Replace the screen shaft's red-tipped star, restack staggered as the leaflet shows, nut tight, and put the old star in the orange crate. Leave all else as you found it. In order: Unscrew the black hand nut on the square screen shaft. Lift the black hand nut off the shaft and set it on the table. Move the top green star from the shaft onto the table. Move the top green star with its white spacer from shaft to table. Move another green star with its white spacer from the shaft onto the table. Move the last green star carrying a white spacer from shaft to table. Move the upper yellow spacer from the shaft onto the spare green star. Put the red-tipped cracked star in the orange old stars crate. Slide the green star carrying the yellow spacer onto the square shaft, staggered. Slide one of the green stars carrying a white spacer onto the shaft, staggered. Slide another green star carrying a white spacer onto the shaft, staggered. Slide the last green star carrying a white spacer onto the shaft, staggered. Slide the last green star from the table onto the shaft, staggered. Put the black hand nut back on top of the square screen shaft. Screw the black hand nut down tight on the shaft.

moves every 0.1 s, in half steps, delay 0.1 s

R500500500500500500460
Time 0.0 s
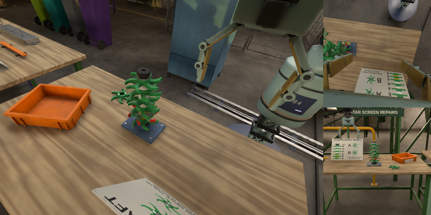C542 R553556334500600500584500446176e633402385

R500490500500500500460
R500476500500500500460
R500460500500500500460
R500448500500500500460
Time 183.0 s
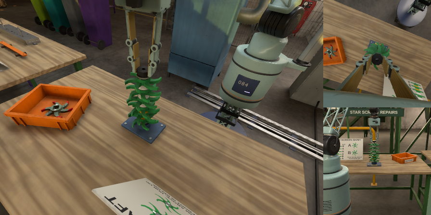C542 R490558365500600500588500453042e571406418

R502500502500576500500
R502500502500576500500
R502500502500578500500
R502500502500578500500
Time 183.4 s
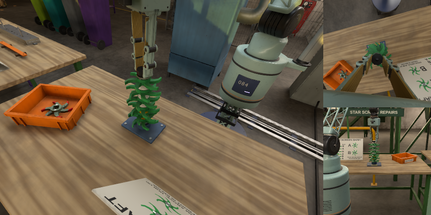C542 R490558365500600500546500411042e571406418

R502500502500578500500
R502500502500578500500
R502500500500578500500
R502500500500576500500
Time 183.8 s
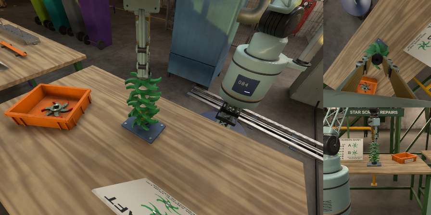C542 R490558365500600500487500401042e571406418

R502500500500576500500
R502500500500578500500
R502500500500578500500
R502500500500578500500
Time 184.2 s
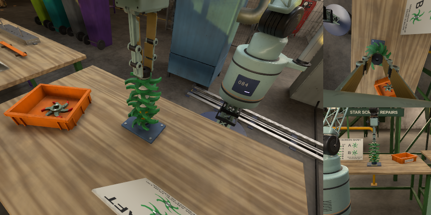C542 R490558365500600500433500426042e571406418

R502500500500576500500
R502500500500578500500
R502500500500578500500
R502500500500578500500
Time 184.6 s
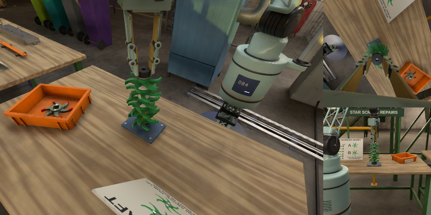C542 R490558365500600500403500476042e571406418

R502500500500578500500
R502500500500576500500
R502500500500576500500
R500500500500564500500
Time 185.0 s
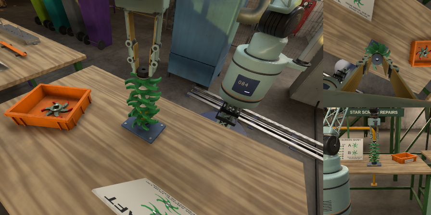C542 R490558365500600500407500536042e571406418

R500500500500534500500
hold
hold
R500498500500500500521
